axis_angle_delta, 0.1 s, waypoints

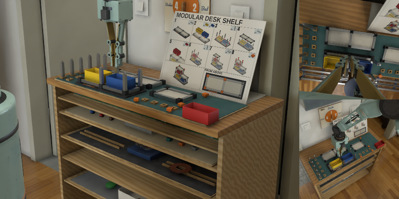R 777 267 111, 0 0 -100, 1 -100 0, 10. Camera -450 -1080 558, 69 65 -32, 69 -73 -1

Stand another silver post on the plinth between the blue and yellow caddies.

position: 0.0 0.0 -0.9; rotation: -0.02 -0.35 -0.94 0.6; gripper: 0.0
